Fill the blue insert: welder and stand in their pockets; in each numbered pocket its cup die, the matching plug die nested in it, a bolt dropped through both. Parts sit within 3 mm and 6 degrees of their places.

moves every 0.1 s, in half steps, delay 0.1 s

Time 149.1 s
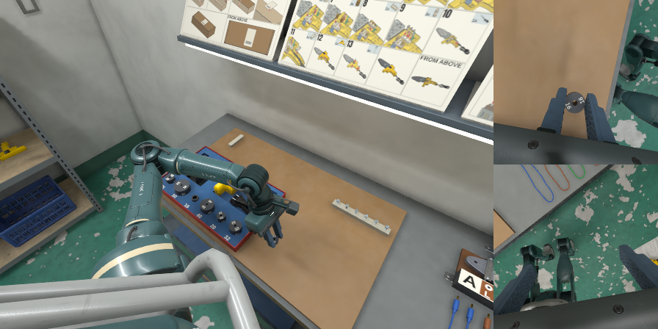C545 R580603221501600500547500412110e542564158 L513662337528594478436501424025e430617373

L417502563
L417502563e408512454
L419500562e419516451
L421498561e430514451
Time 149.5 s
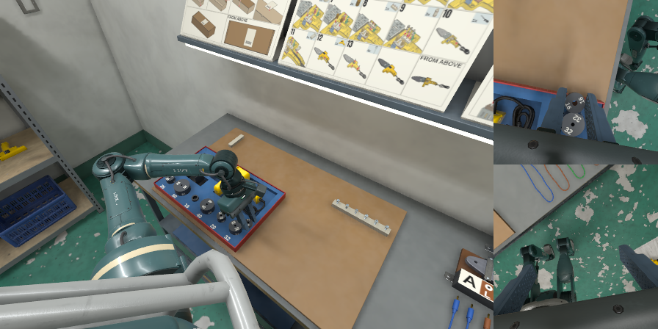C545 R580603221501600500547500412110e542564159 L495663351528594478436501423025e408619364

L419500562e440510451
L419502562e446510452
L417502563e455512455
L419500562
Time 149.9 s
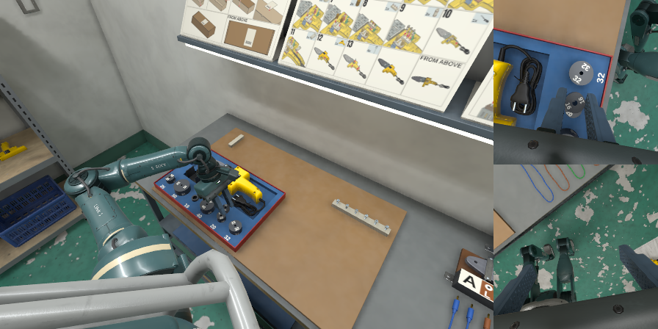C545 R580603221501600500547500412110e542564159 L477663364528594478436501423025e393622353

L419500562
L417500563
L419500562e483506478
L426512558e491510487
